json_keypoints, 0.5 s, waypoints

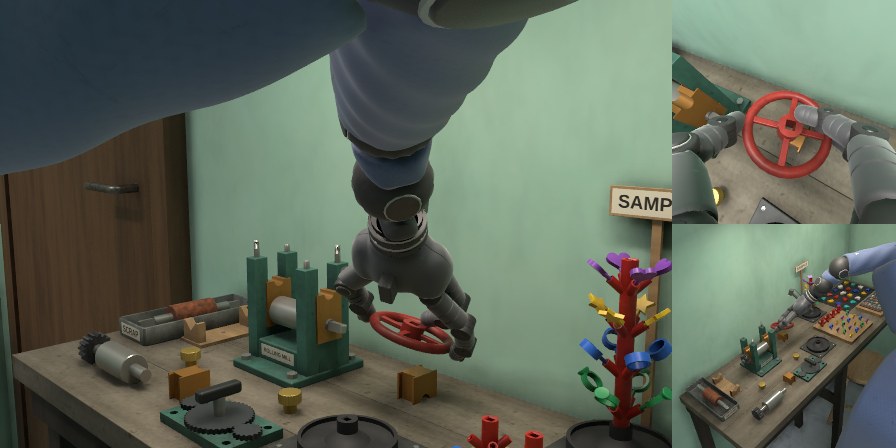R 759 -167 916, 47 51 -72, 57 -80 -19, 76, tips 0 -55 176, 15 21 174, -15 66 178. Camera 225 -844 1172, 53 83 -15, 84 -54 -1
{"arm": {"points": [702.0, -227.5, 1003.2, 731.2, -128.4, 925.5, 786.0, -205.4, 907.5], "thumb": [0.0, -55.2, 176.4], "index": [15.2, 20.7, 173.8], "middle": [-15.2, 66.4, 177.5]}}

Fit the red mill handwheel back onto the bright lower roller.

{"arm": {"points": [725.3, -218.0, 1016.1, 755.5, -116.5, 946.6, 737.6, -178.0, 896.5], "thumb": [0.0, -28.0, 172.6], "index": [15.2, 20.4, 173.2], "middle": [-15.2, 26.5, 174.5]}}
